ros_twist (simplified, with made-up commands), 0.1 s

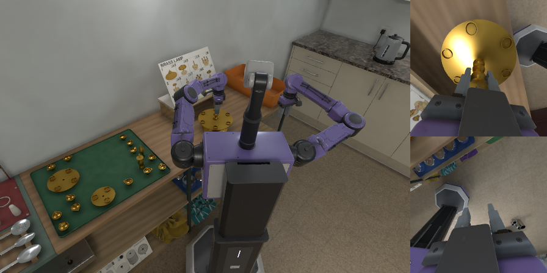R 457 -309 1029, 0 0 -100, 42 -91 0, 42. L 617 52 946, 1 0 -100, -100 -7 -1, 35. Base. Camera -620 221 1832, 74 -6 -67, -5 -100 4

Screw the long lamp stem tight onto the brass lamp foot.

right_twist: {linear: {x: 0.000, y: 0.000, z: 0.000}, angular: {x: 0.00, y: 0.00, z: 0.00}}
right_gripper: {position: 0.042}
left_twist: {linear: {x: 0.000, y: 0.000, z: 0.000}, angular: {x: 0.00, y: 0.00, z: -1.93}}
left_gripper: {position: 0.025}
cmd_vel: {linear: {x: 0.000, y: 0.000}, angular: {z: 0.00}}
